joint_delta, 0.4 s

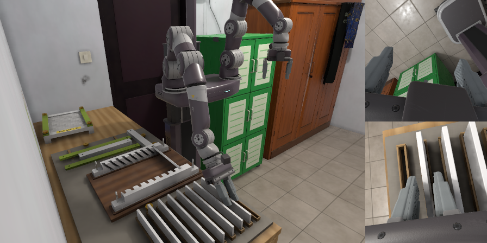R joints 20 36 71 48 -46 -18 -152, 560 -321 55, 64 0 -77, 0 -100 0, 24. L joints 5 4 -7 134 0 49 -50, 327 210 354, 0 0 -100, -71 -70 0, 94. Torso joints 848. Base. Camera 948 -782 592, -75 53 -39, 58 81 -2

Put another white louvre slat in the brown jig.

R500502502497502500498476 L500500500500500500500500 B500500500
